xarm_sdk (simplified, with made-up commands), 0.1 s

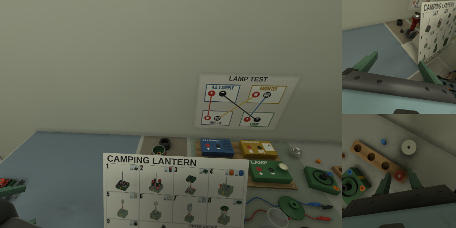R 600 -608 61, 38 -24 -89, -53 -85 1, 44. L 201 447 199, 76 -37 -53, -45 -89 -3, 110. Base. Camera 134 27 629, 77 25 -58, 31 -95 0
right.set_servo_cartesian([599.6, -607.6, 61.4, 179.6, -26.9, -31.9])
right.set_gripper_position(343)
left.set_servo_cartesian([201.2, 447.4, 199.1, -176.2, -57.8, -30.1])
left.set_gripper_position(850)
base.move(0.0, 0.0, 0.0)

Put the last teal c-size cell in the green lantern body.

right.set_servo_cartesian([601.2, -608.3, 56.7, 179.5, -26.8, -32.0])
left.set_servo_cartesian([201.0, 447.5, 199.2, -176.2, -57.8, -30.1])
base.move(-0.1, 0.1, 0.0)
